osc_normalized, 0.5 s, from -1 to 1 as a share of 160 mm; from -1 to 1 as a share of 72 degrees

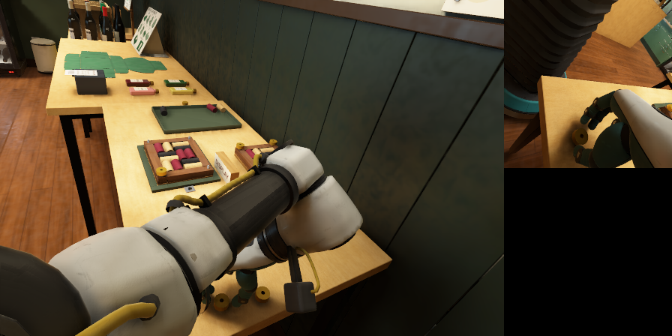R 341 -409 25, 0 0 -100, -20 98 0, 31, tips 15 24 124, 24 70 125, 6 70 125, -10 40 66, -21 39 60. Base. Camera 103 -492 430, 81 25 -53, 38 -91 15

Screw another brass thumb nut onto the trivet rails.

[-0.002, -0.004, -0.036, 0.000, 0.000, 0.000, 0.69, 0.001, 0.025, 0.000, 0.000, -0.036, 0.000, 0.000, -0.036, 0.000, 0.000, 0.000, 0.000, 0.000, 0.000, 0.000, 0.000, 0.000, 0.000]
